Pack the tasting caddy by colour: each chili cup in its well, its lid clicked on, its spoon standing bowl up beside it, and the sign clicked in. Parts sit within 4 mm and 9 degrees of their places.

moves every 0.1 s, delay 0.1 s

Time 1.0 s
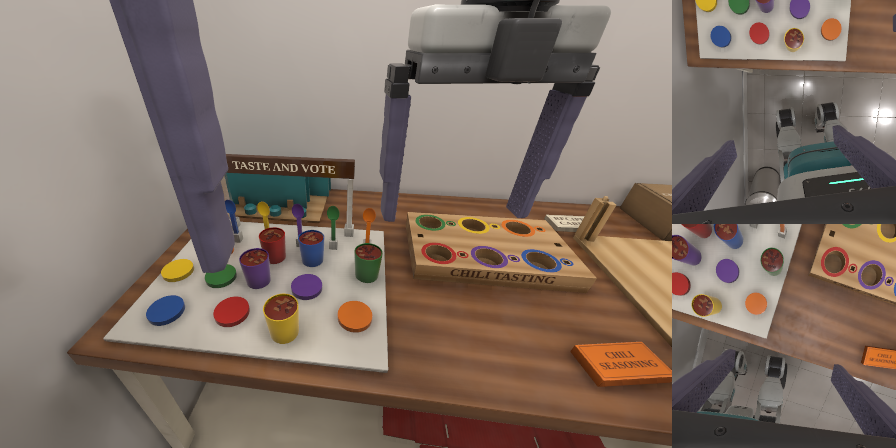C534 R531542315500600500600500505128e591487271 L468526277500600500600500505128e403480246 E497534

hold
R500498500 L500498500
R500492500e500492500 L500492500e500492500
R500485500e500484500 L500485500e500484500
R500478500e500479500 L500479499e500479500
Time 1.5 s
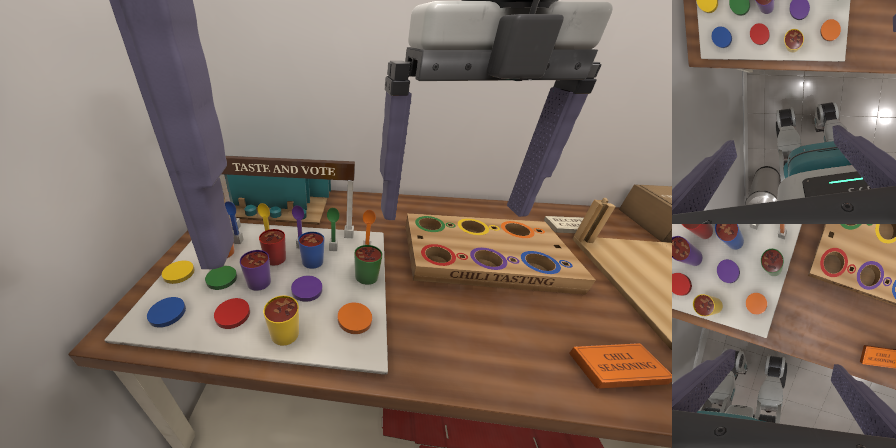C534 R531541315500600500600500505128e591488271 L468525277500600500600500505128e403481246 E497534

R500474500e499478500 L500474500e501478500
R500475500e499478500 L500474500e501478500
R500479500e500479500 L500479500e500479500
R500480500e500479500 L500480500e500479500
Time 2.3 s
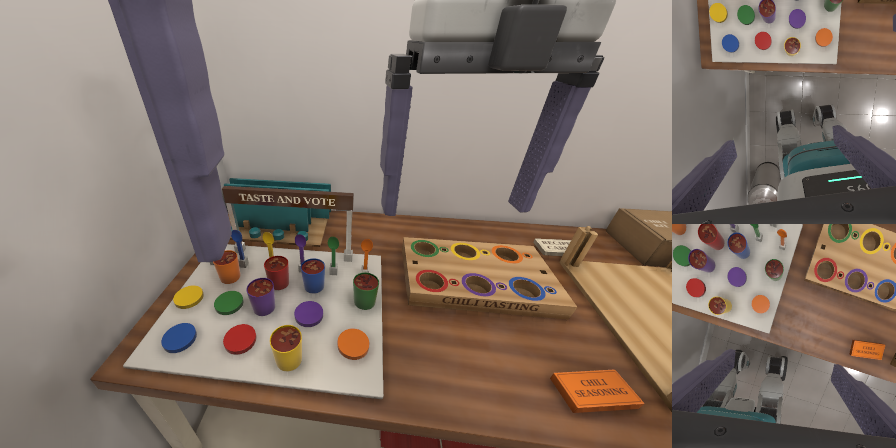C534 R531540315500600500600500505128e590488271 L468524277500600500600500505128e403481246 E497534

R500484500e501481500 L500485500e499481500
R500492500e502486501 L500492500e498486501
hold
R500500500
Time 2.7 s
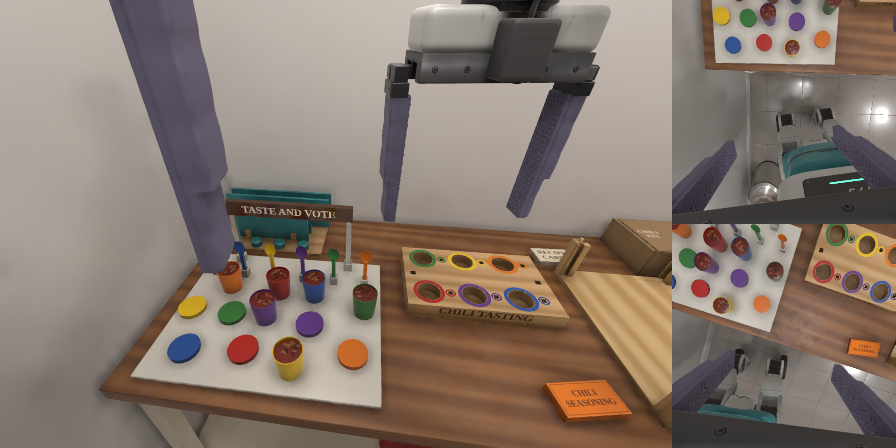C534 R531542315500600500600500505128e591487271 L468526277500600500600500505128e403481247 E497534

hold
hold
hold
B500500496
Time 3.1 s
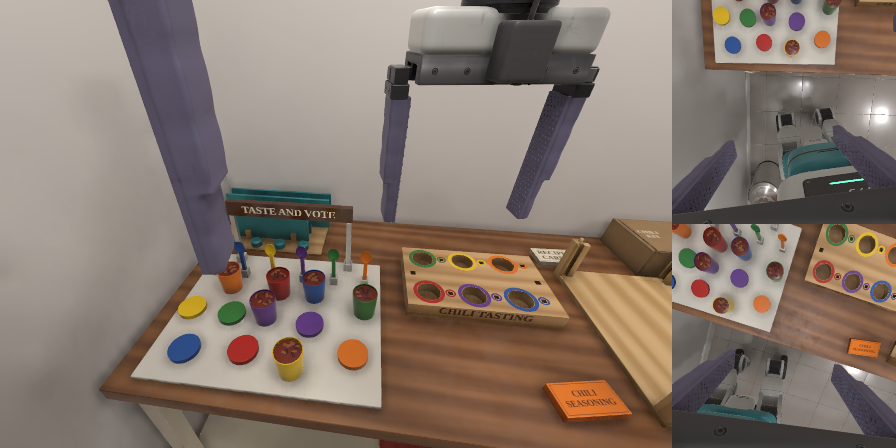C534 R531542315500600500600500505128e591487271 L468526277500600500600500505128e402480247 E497534

B500500483
B500500466
R502500500 L502499501 B500500451
B500500441
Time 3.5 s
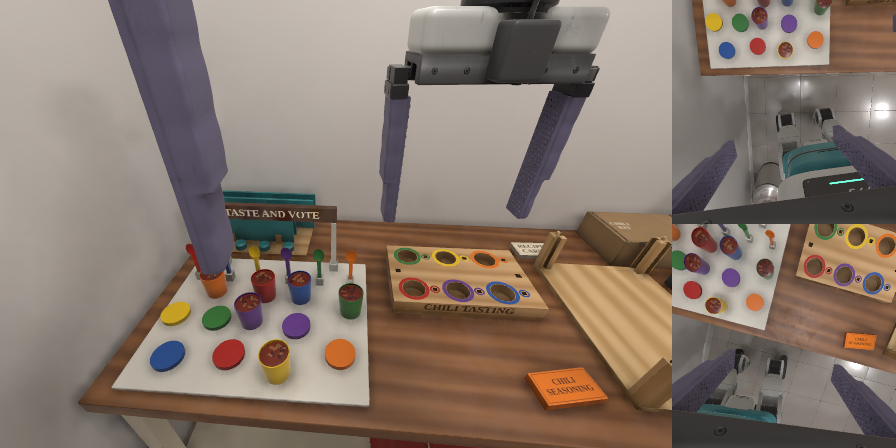C534 R531542315500600500600500505128e591487271 L468526277500600500600500505128e403480247 E497534

L501500500 B500500436
B500500438
B500500445
B500500458
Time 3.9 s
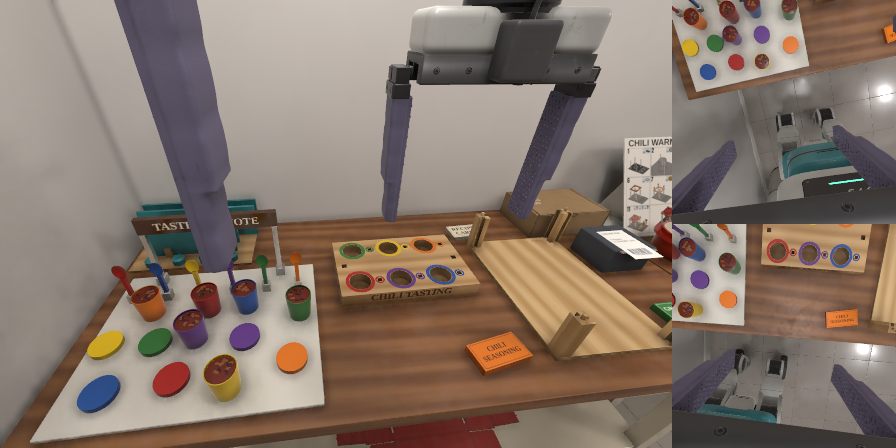C534 R532542315500600500600500505128e590487273 L468526277500600500600500505128e402480245 E497534

L499500500 B500500474
hold
R498500500
hold
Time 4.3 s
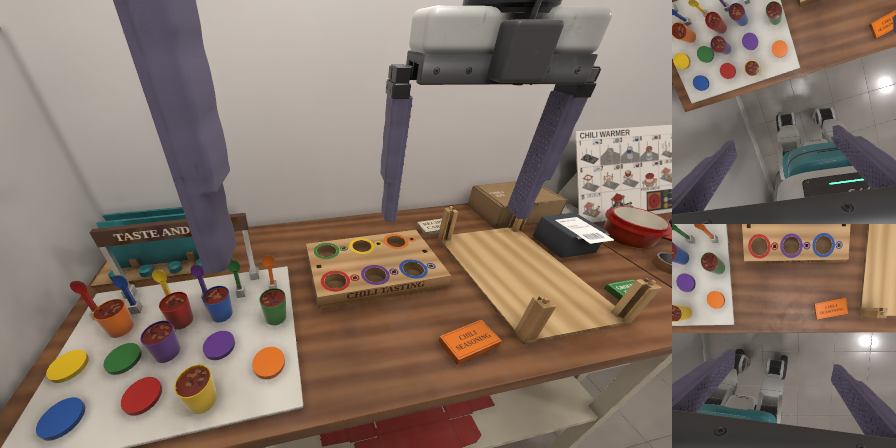C534 R531542315500600500600500505128e591487271 L468526277500600500600500505128e403480247 E497534

hold
hold
E504501
E523504
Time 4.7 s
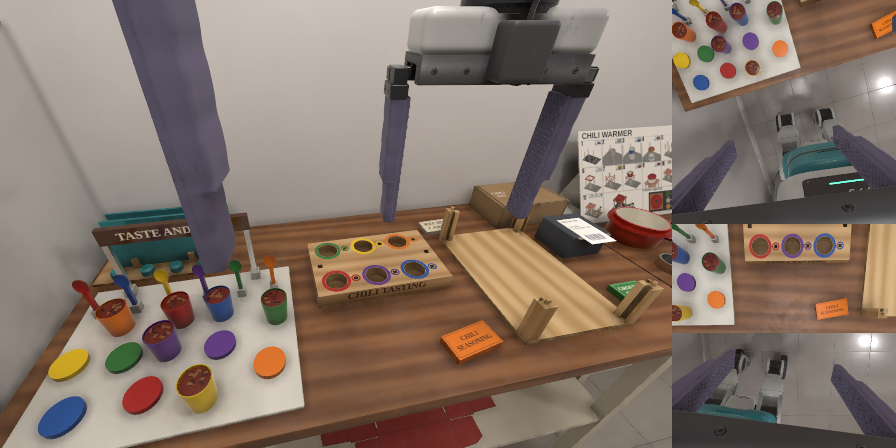C534 R531542315500600500600500505128e591487271 L468526277500600500600500505128e403480247 E497534

E553510
E587517
E612522
E623524
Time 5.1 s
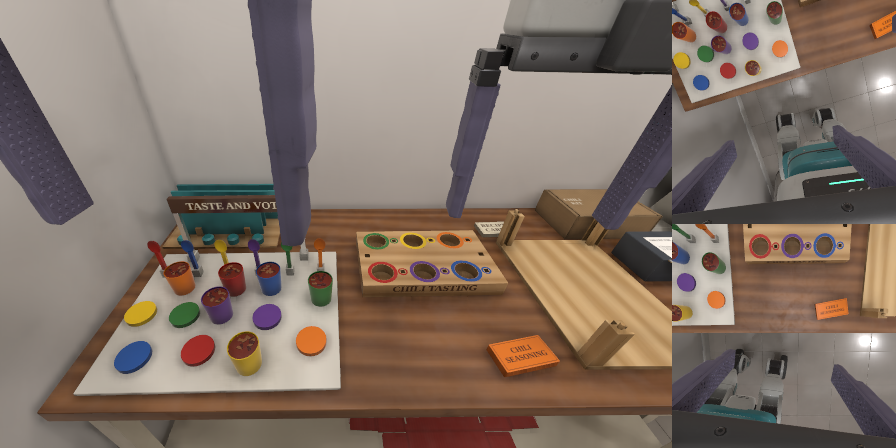C537 R552541305500600500598500481128e599486248 L481525284500600500598500481128e411479270 E511536

E617522
E594518
E559511
hold
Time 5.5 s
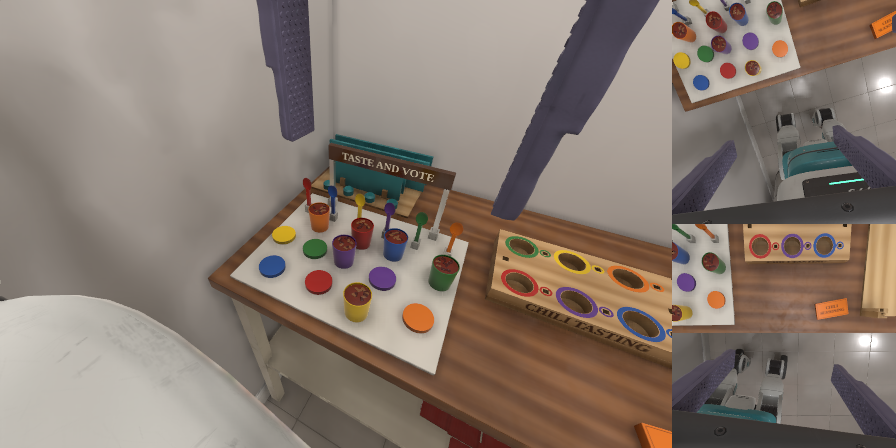C542 R582539273500600500578500437128e598484201 L510523287500600500578500437128e441477308 E539542

hold
hold
hold
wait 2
R500500492 L501509505500498500460
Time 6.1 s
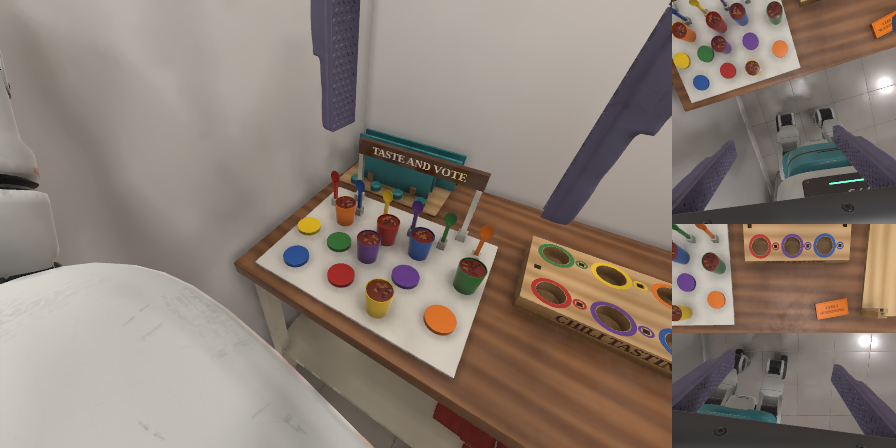C543 R585538268500600500574500433128e596484195 L514522287500600500574500433128e446477312 E543542

R500500481 L502520510501496499460
R500500468 L503533516502493498460
R500500458 L504543521503489498500e492511511
R501500453 L505548524503487498460e492510510
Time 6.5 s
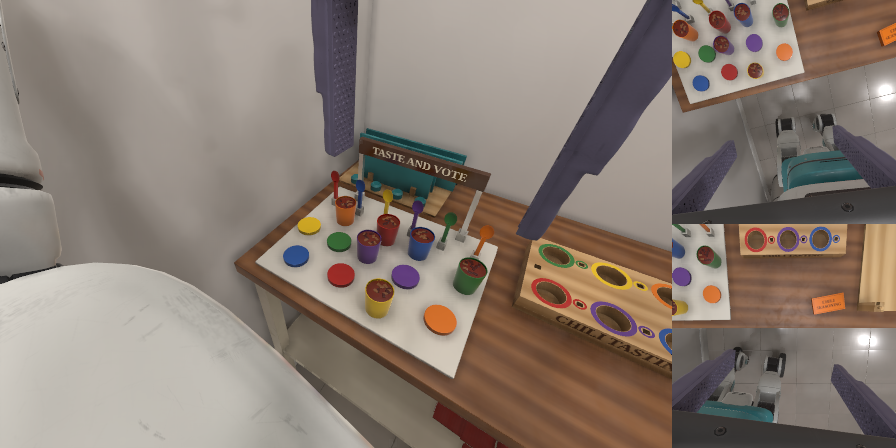C543 R585538260500600500574500433128e598485187 L515531291501600502578500437125e445480315 E543542

R501499451 L505548524504486498465e495510510
R500499452 L504549525505485497500e498510510
R500500455 L504549525505484497500e501509509
R500500465 L504548525505483498500e506507508
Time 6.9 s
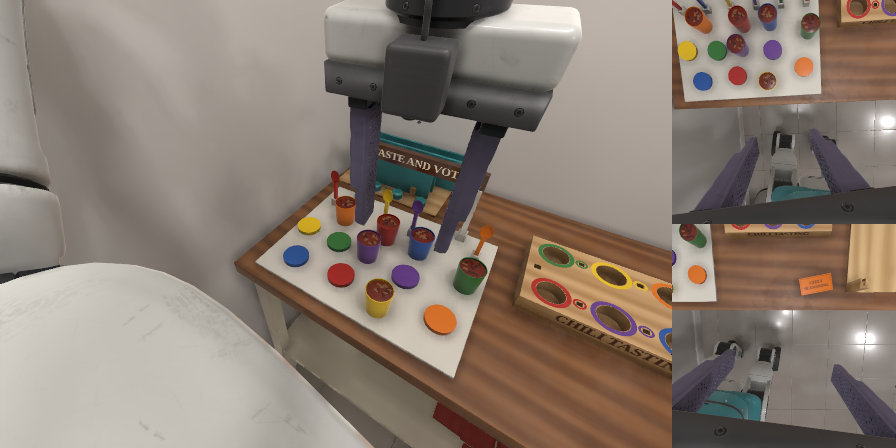C543 R585538237500600501574500433128e601492163 L517555303504600509591500458068e443485321 E543542

R500500476 L504548525505483498500e510507507
R500500488 L504548525505483498500
R500500497 L503548525505484499500e518516515
L504548526505485499500e520525521
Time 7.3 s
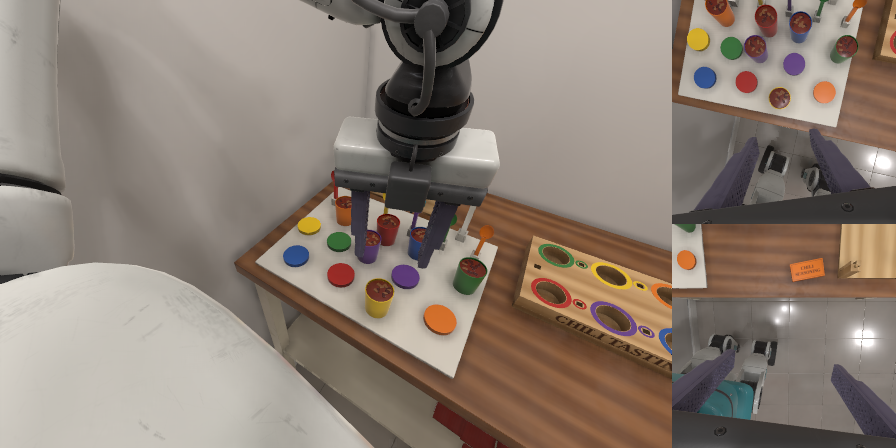C543 R585538228500600501574500433128e601495158 L518574313503599516598500480068e447488323 E543542

L504549525505485499500e520529521
L503548525505487499500e519533519
L503545523504489500500e515536519
L502535517503492500500e510532515
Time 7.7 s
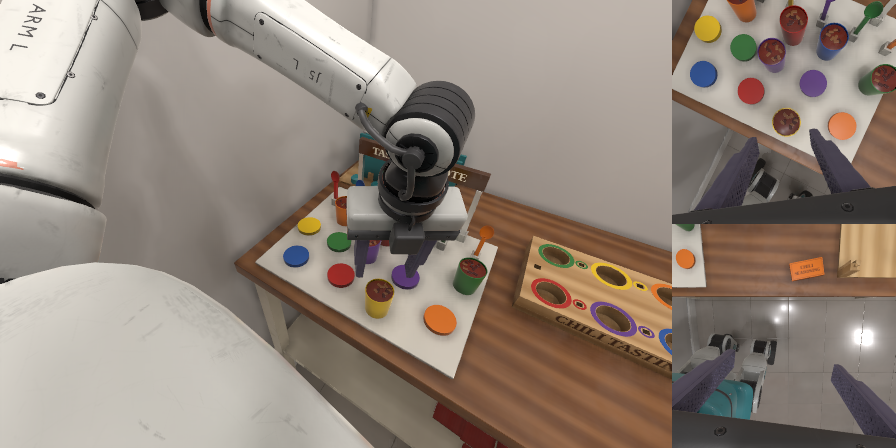C543 R585538228500600500574500433128e601495158 L520596324499597523600501502068e456500332 E543542

L502524510502496500500
L501512505501498499500
hold
hold
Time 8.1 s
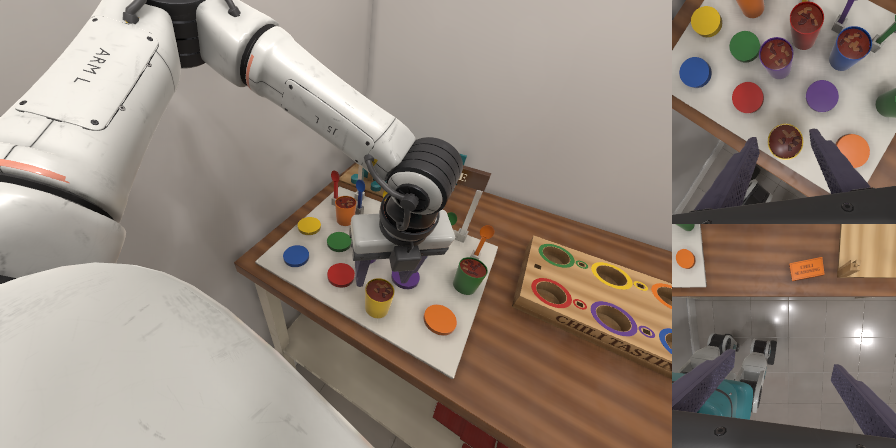C543 R585538228500600500574500433128e601495158 L521607329497597526599500511068e459509336 E543542

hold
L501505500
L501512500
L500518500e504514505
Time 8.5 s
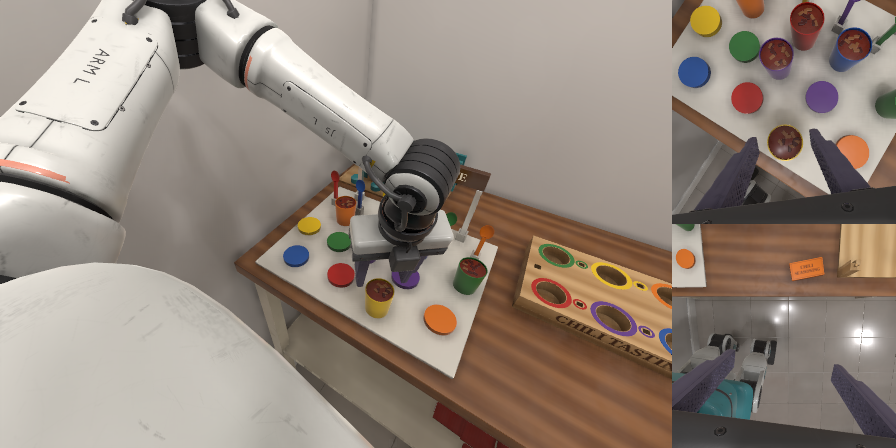C543 R585538228500600500574500433128e601495158 L521608329497597526599500511068e460510337 E543542

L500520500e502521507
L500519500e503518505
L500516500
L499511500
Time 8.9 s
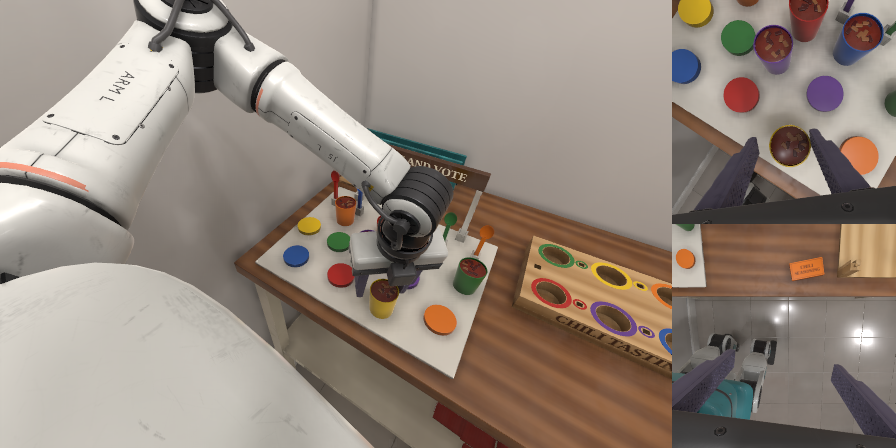C543 R585538228500600500574500433128e601495158 L521616329498597526599500511068e461517339 E543542

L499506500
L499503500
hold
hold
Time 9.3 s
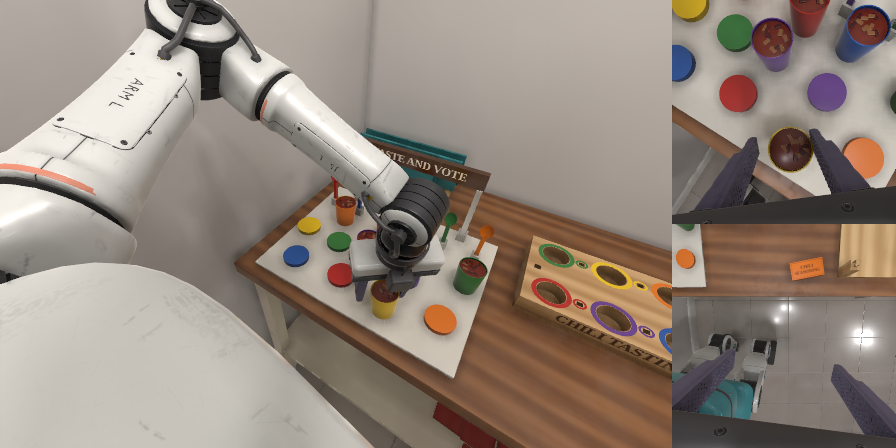C543 R585538228500600500574500433128e601495158 L521619329498597526599500511068e462519339 E543542

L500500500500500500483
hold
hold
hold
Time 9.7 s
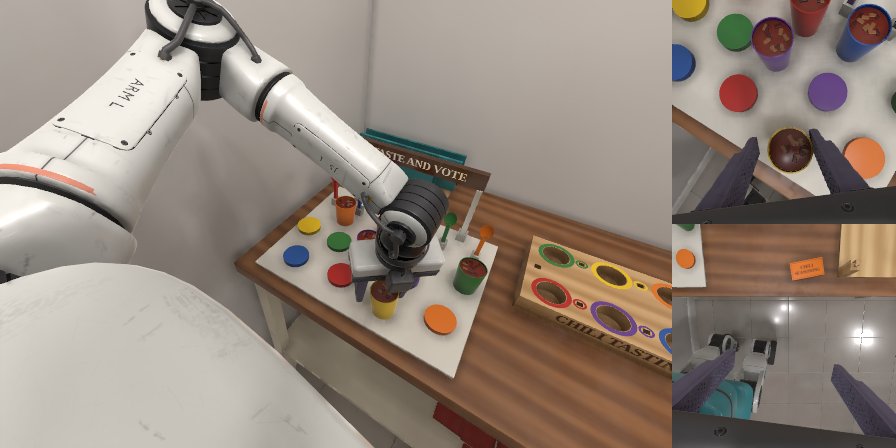C543 R585538228500600500574500433128e601495158 L521619329498597526599500511055e462519339 E543542

L499501500
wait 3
L499492500
L499482500
L502468501500500500497
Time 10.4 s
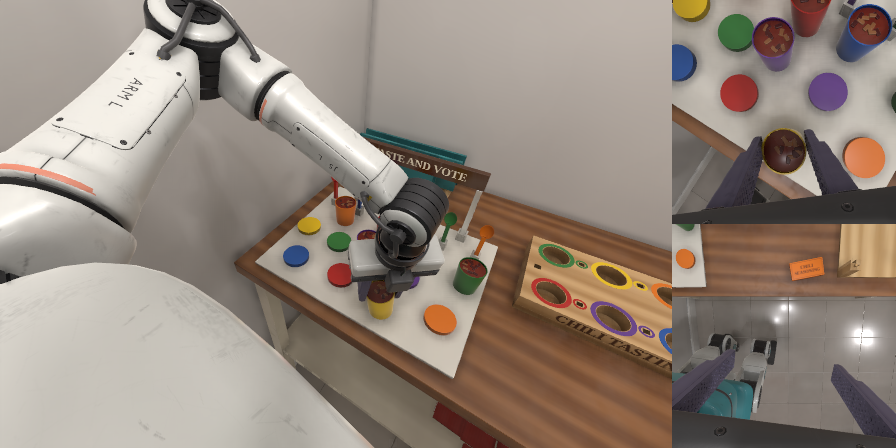C543 R585538228500600500574500433128e601495158 L520618329497597526599500511054e462518339 E543542

L503457503500499500497
L506453506500498500497
L510453510500498500497e497479492
L515457515500498500497
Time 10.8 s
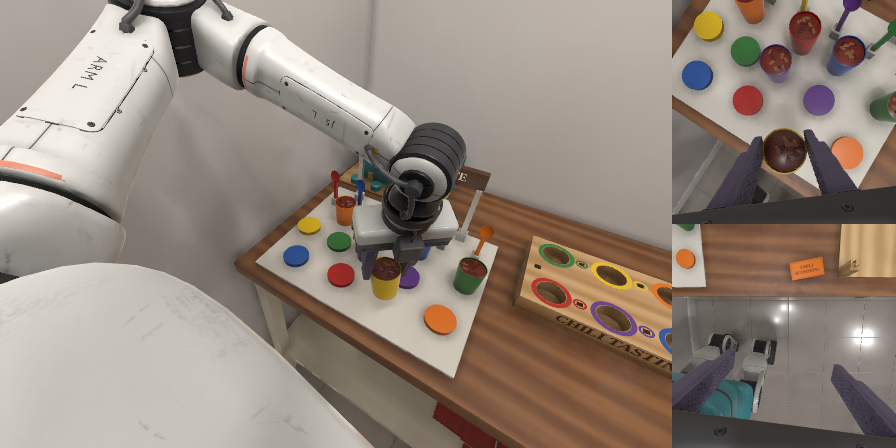C543 R585538228500600500574500433128e601495158 L522601331497597526599500512053e457511337 E543542

L521462520500497500497
L526472526500497500497
L531481531501498500497
L534491533501498500497
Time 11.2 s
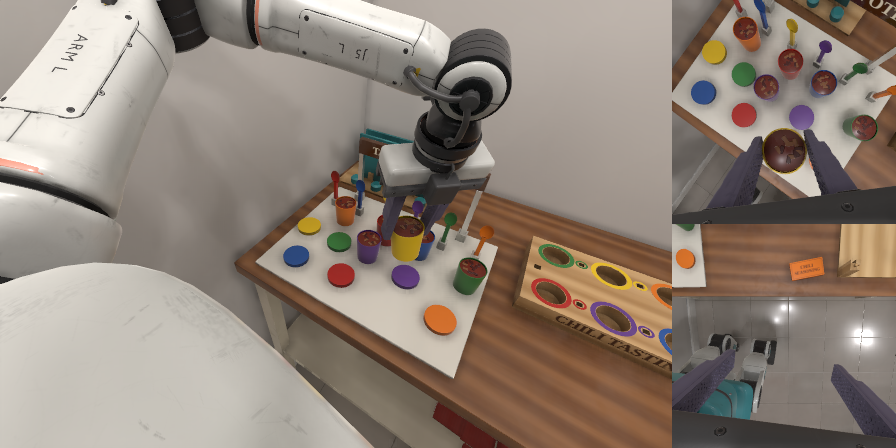C543 R585538228500600500574500433128e601495158 L531585339496597525599500516053e460505335 E543542

L535497534501498500497
L534500534501498500497e533507494
L532501533501499499497e532508493
L525501526501499499497
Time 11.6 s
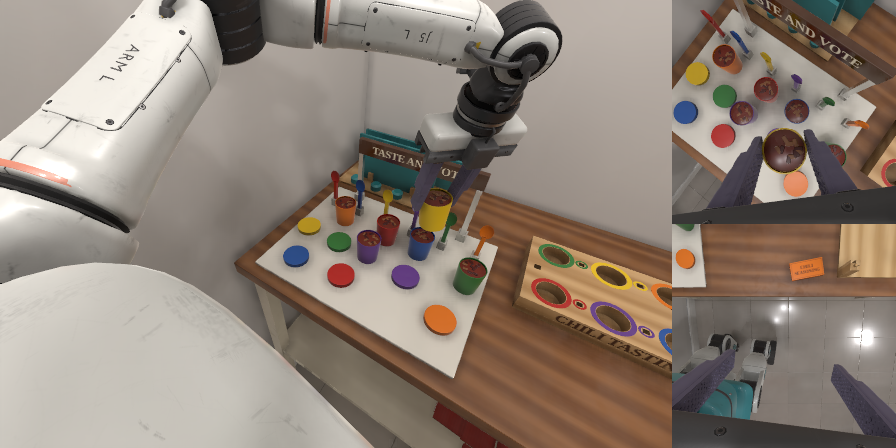C543 R585538228500600500574500433128e601495158 L547582355494597525598501520053e478509332 E543542

L517501517501499499497
L509500509
hold
hold
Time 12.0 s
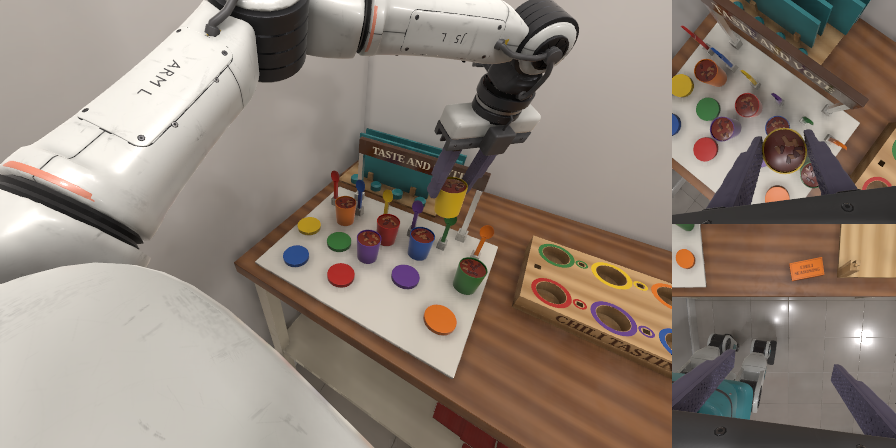C543 R585538228500600500574500433128e601495158 L553582362495597525598500521053e483511331 E543542

hold
hold
B500500495
B500500487
L500499499500500500497 B500500477
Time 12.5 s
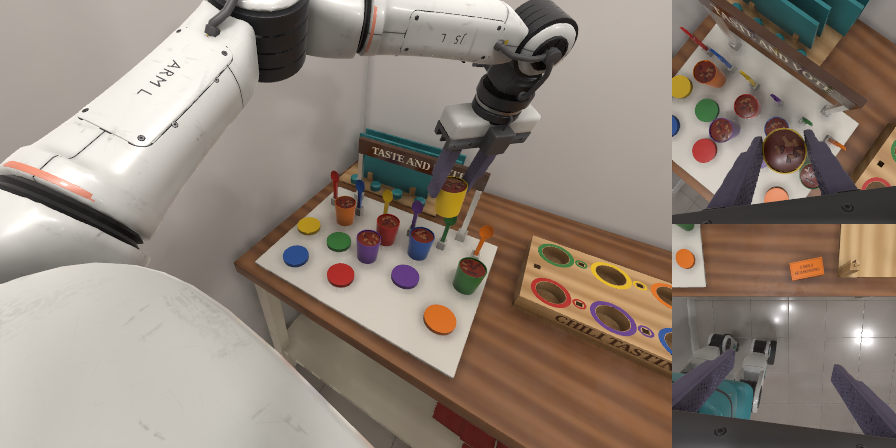C543 R585538228500600500574500433128e601495157 L553582362495597525598499520053e484511331 E543542

R501500499 L501499499500500500497 B500500468
L501499499500500500497 B500500459
R500500499 L501500499500501500497 B500500451
L501500499500501500497 B500500443
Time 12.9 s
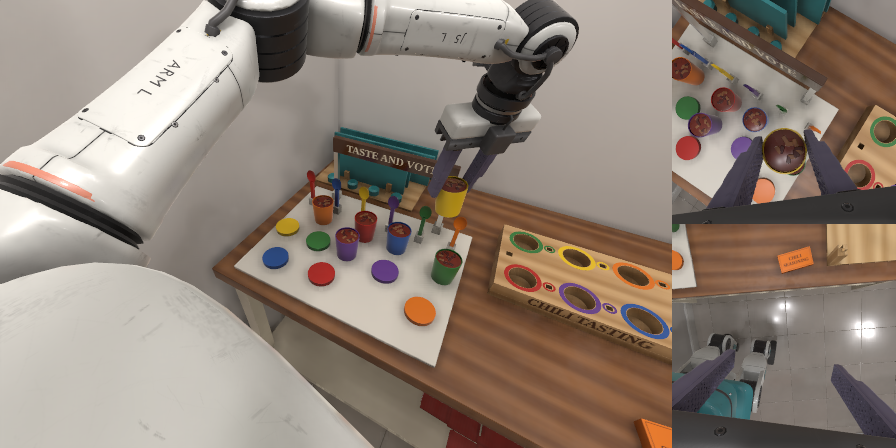C543 R586538228500600500574500433128e600495156 L554582362495597525598499520053e485511331 E543542

R500500499 L501499500500500500497 B500500437
L501499500500500500497 B500500432
L500500499501500500497 B500500427
L500500499501500500497 B500500423
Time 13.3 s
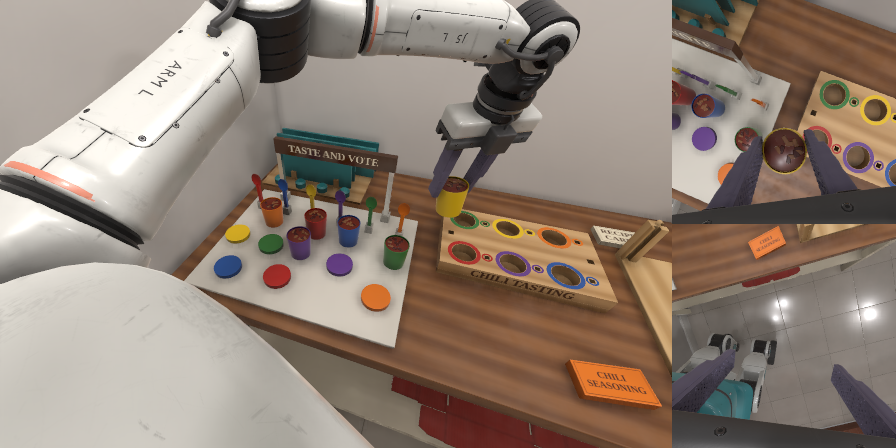C543 R585538227500600500574500432128e601495158 L554582362495597525598500520053e483511331 E543542

L500499500500500500497 B500500421
L500499500500500500497 B500500421
L500499500500500500497 B500500421
L500499500500500500497 B500500421
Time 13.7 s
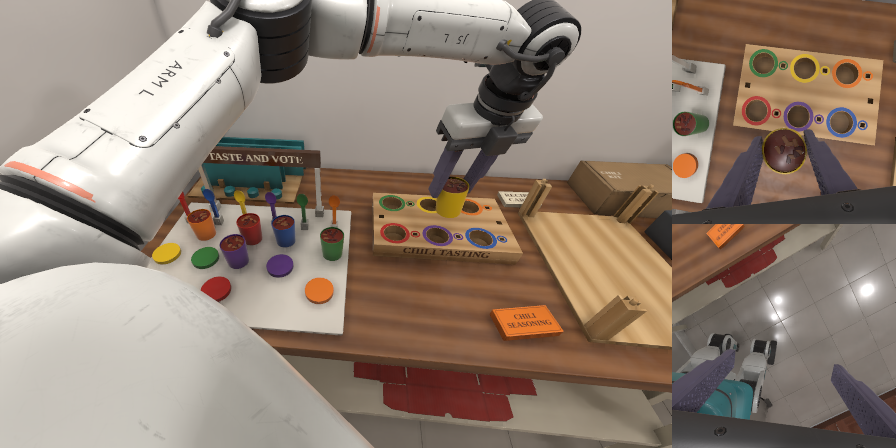C543 R585538227500600500574500433128e599495154 L554582362495597525598500520053e487511331 E543542

L500500500500500499497 B500500423
L500500500500500499497 B500500427
L499499500500500500497 B500500432
B500500438
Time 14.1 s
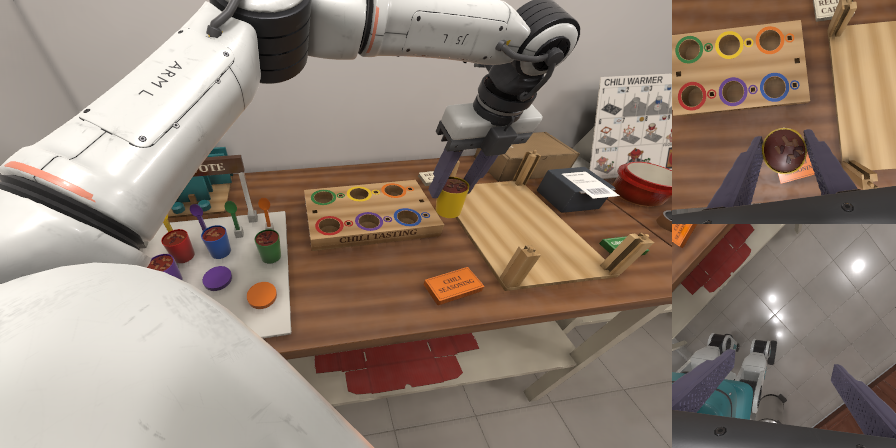C543 R585538227500600500574500433128e601495158 L554583362496597525598499520053e483511331 E543542

B500500445
L500500501500500499497 B500500452
L499500501500500499497 B500500459
L499500500500500500497 B500500468
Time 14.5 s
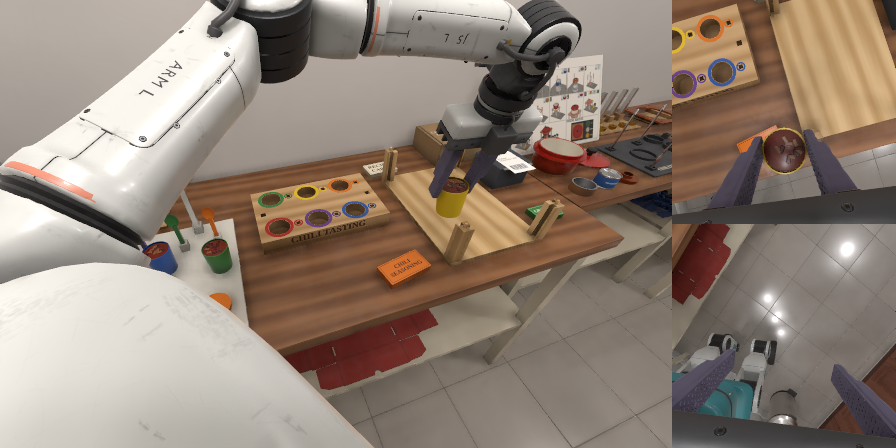C543 R585538227500600500574500433128e600495156 L554582362496597525598499520053e485511331 E543542

L499499500 B500500477
R500500501 B500500487
L499500501 B502500495
L499500501 B510500500
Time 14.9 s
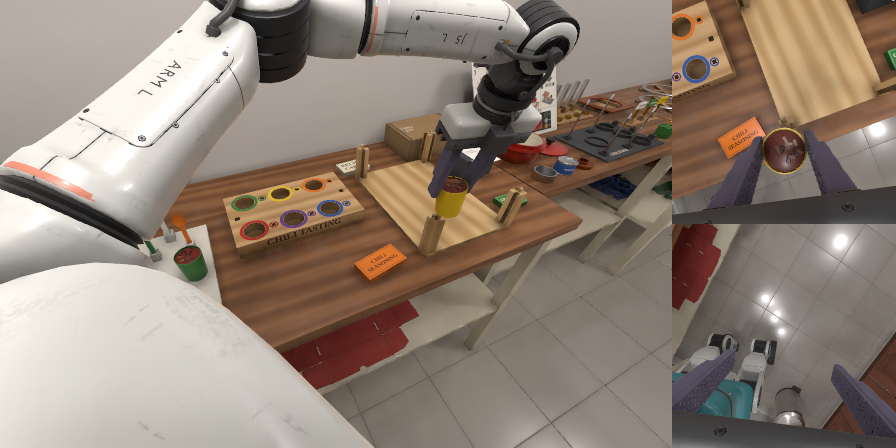C543 R586538228500600500574500433128e601495158 L553582362495597525598500520053e483511331 E543542

R500500501 L500500501500500500497 B523500500
L501501501500500500497 B537500500
L502502501500500500497 B548500500
L501501501500499501497 B555500499
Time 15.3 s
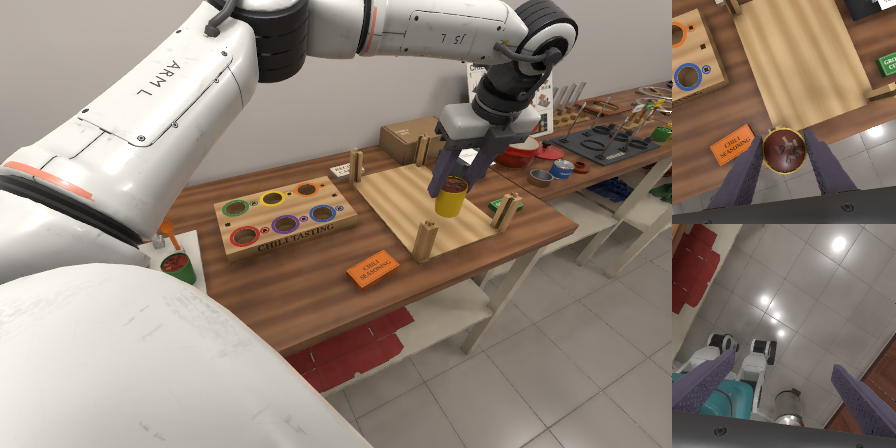C543 R585538228500600500574500433128e603495161 L553582362496597526598499520053e485511333 E543542

L500500501499500501497 B558500499
L501500500499500500500 B558500499
L500500500500500499497 B554500500
L500499499501500500497 B546500500
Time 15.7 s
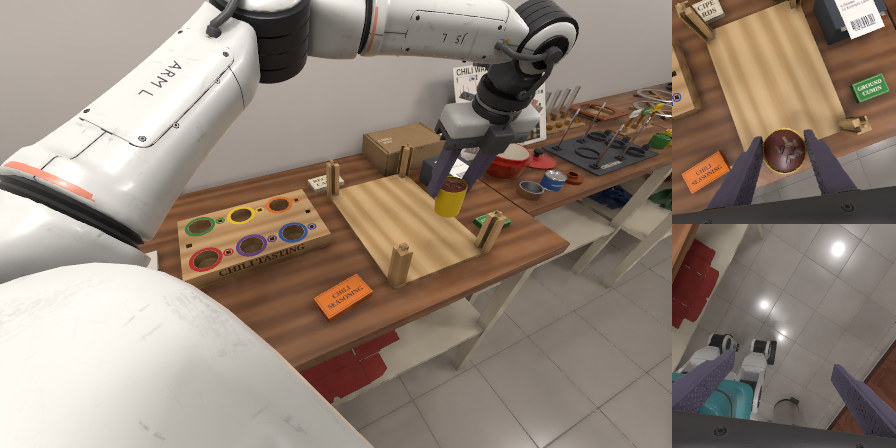C543 R585538228500600500574500433128e601495158 L553582362495597525598500520053e483511331 E543542

L499498499 B535500500
B521500499
L499498499500500499497 B507500501
L499498499500500499497 B500500507
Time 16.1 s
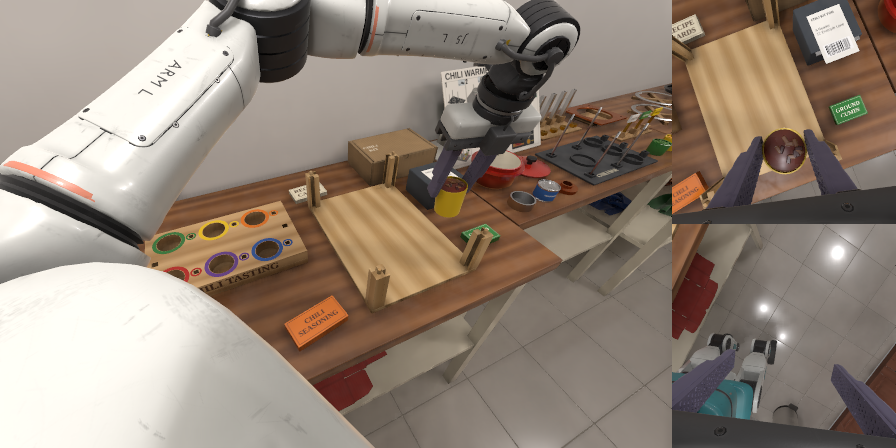C543 R585538228500600500574500433128e600495158 L553583362495597525598500520053e483511330 E543542

L499498499500500500497 B499500517
L500500500500500500500 B500500528
L499501501 B500500540
R499500501 B500500550
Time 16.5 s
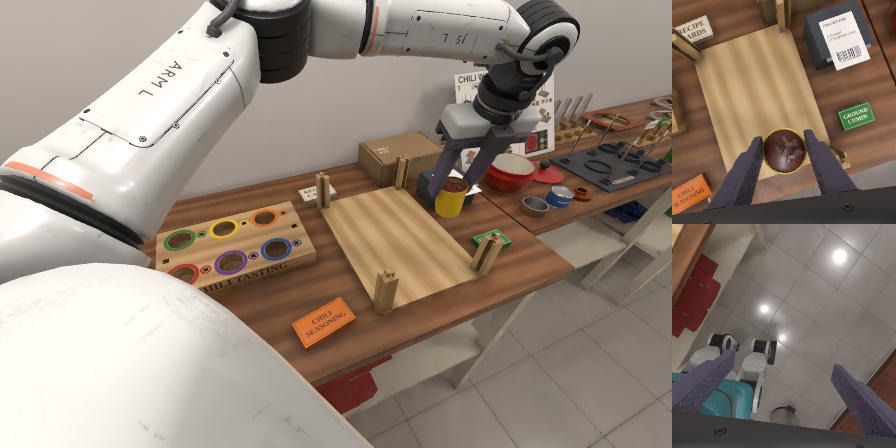C543 R585538228500600500574500433128e601495158 L553582362495597525598500520053e483511331 E543542

L498499500 B500500558
B501500564
L500500501500500500497 B501500570
L499500501500500500497 B500500575
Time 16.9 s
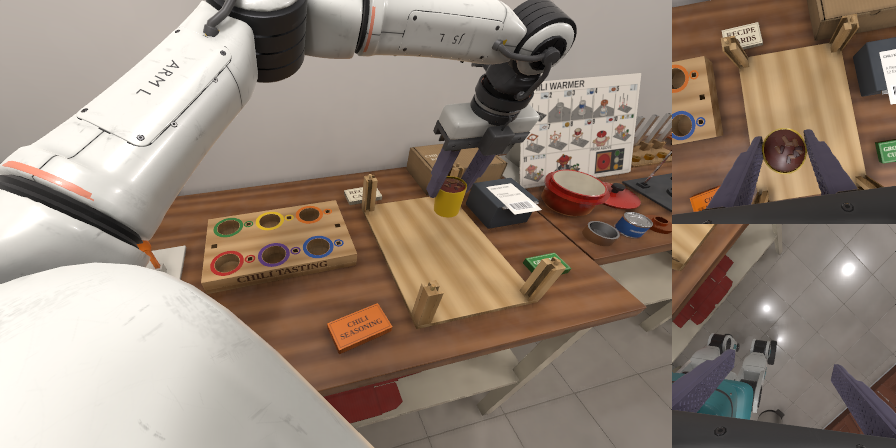C543 R585538228500600500574500433128e601495159 L553582362495597525598499520053e482511331 E543542

L499499500500500500497 B500500577
L499499499500500500497 B500500577
L500499499500500500497 B500500576
L500500500500499501497 B500500573
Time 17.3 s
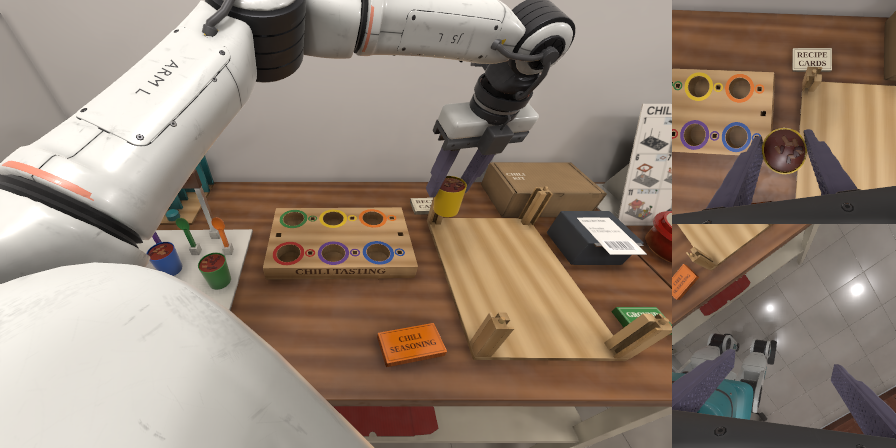C543 R585538228500600500574500433128e603495162 L553582362496597525598499520053e479511331 E543542

R500500500 L500499500500499501497 B500500568
L500500499500500500497 B500500561
L501499499500501500497 B500500554
L501499500500500500497 B500500545
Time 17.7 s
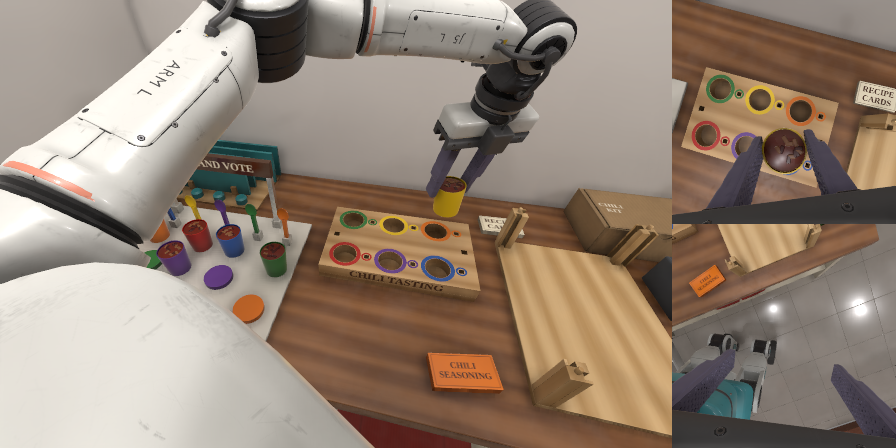C543 R585538228500600500574500433128e601495159 L553583362495597525598500521053e482511331 E543542

L501500500500500500497 B500500535
L501500499500500500497 B500500524
R500500499 L501499499501500500497 B500500512
R500500498 L501499499501500500497
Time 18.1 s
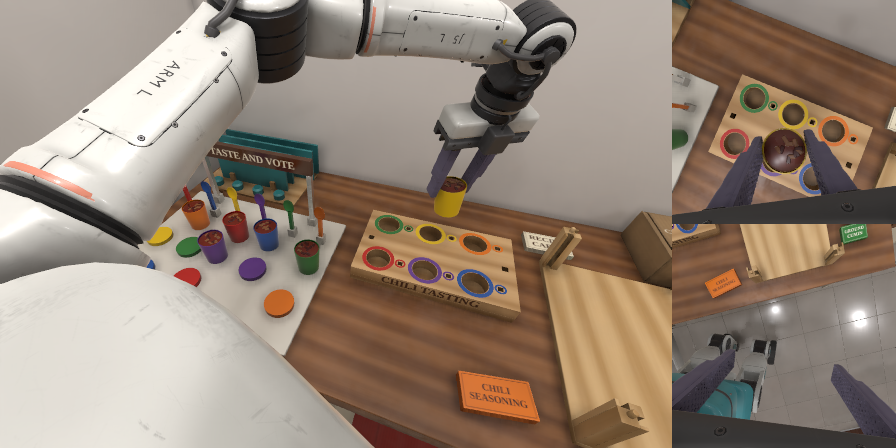C543 R585538228500600500574500433128e601495158 L553583362495597525598499520053e483511331 E543542

L501499499500500501497
L500499499500500501497
L500500500500500500497
L500500501500500499497
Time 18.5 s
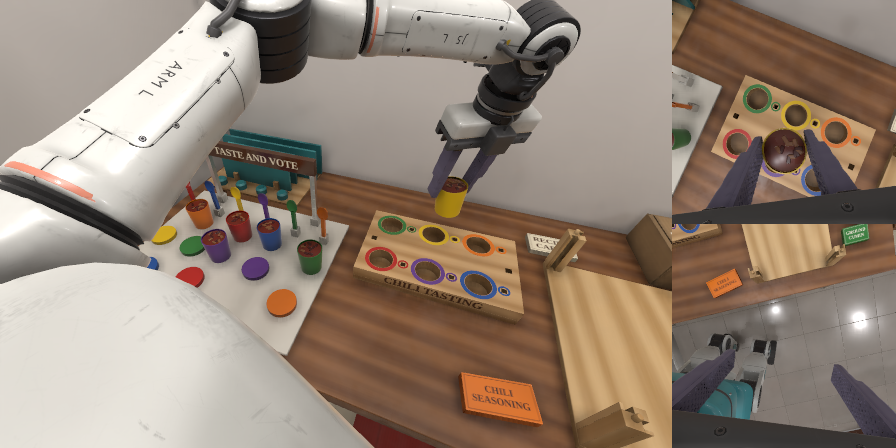C543 R585538228500600500574500433128e601495158 L553582362495597526598500520053e483511331 E543542

L500500500500500500497
L500499500500500500497
hold
L500499500500500500497
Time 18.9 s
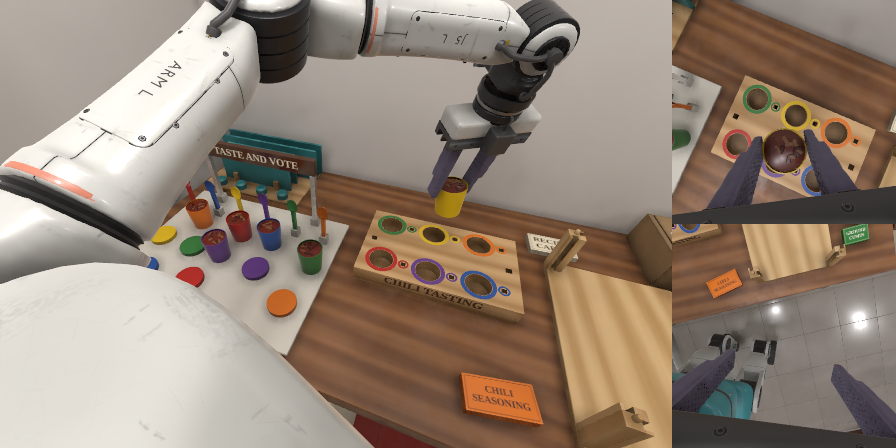C543 R585538228500600500574500433128e601495158 L553582362495597526598500520053e483511331 E543542

L500500499500500500497
L501503502500500500497
L502510506500500500497
L504520510500500500497
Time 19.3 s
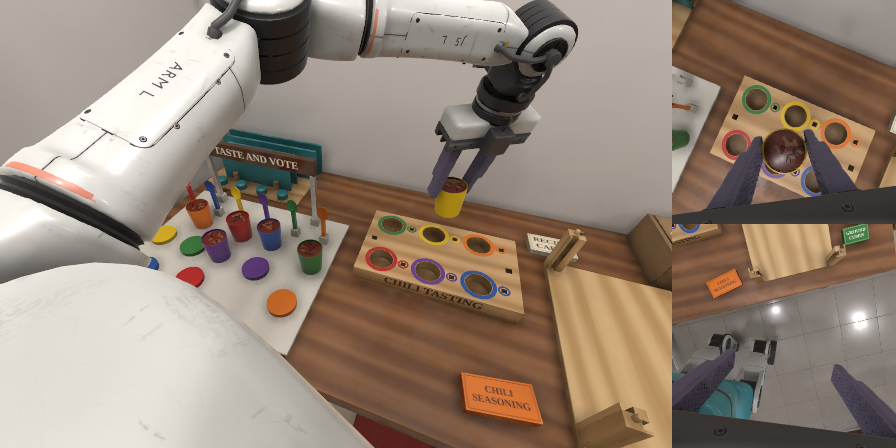C543 R585538228500600500574500433128e601495158 L554583363495597526598499520053e483512331 E543542

L506530515500500500497
L508536519500500500497
L508538520500500500497
L507533516500500499497
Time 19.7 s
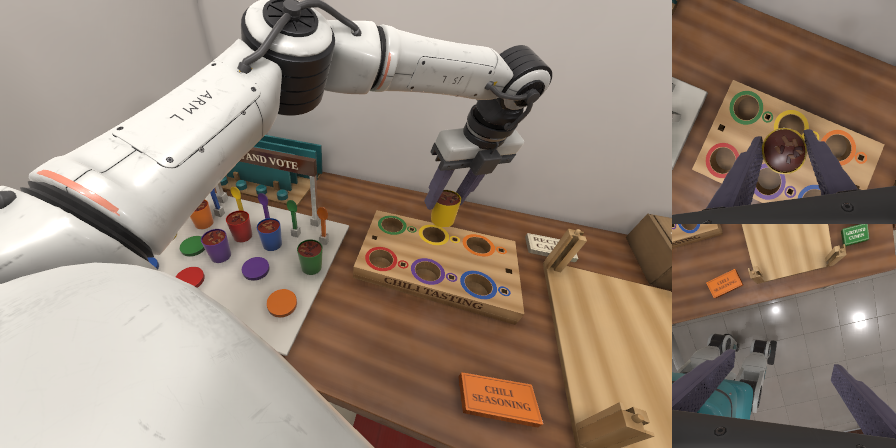C543 R585538228500600500574500433128e601495158 L556597370495597525598500520053e488520331 E543542

L505523510
L502513505501500500500
L500505502
hold
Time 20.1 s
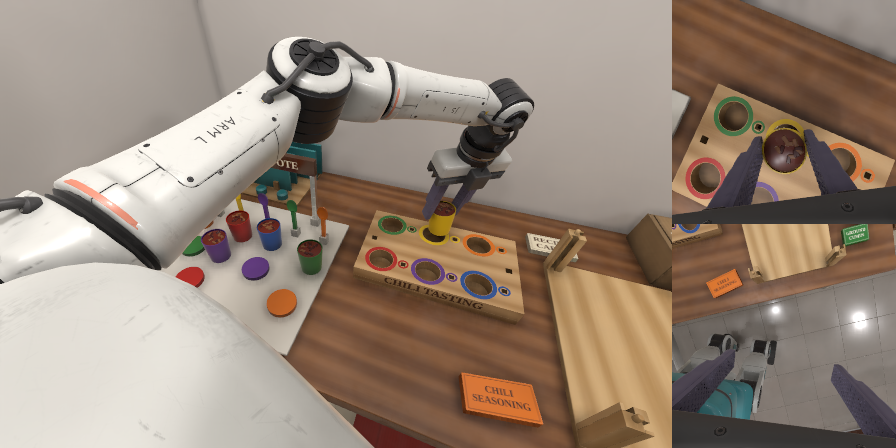C543 R585538228500600500574500433128e601495158 L558606374495597525598500521053e492527331 E543542

L500499500
hold
L500502501500500500497
L500508503500500500497
L499514503500500500497
L500517501500500500497
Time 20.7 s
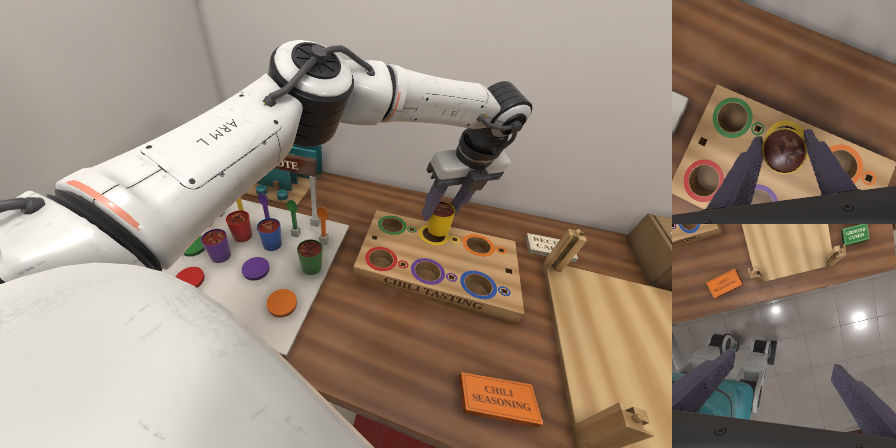C543 R585538228500600500574500433128e601495158 L558608374495597526598500521053e493529331 E543542

L500516500500500500497
L500515500500500500497
L499517499
L499518500
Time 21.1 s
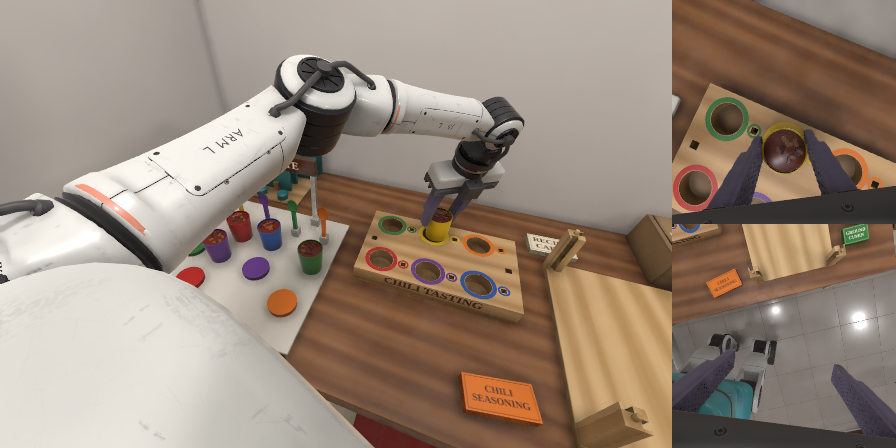C543 R585538228500600500574500433128e601495159 L559614375496596526598498521053e494532331 E543542

L498515500
L498510500499500501497
L498508499499500501497
L498507499500500501497
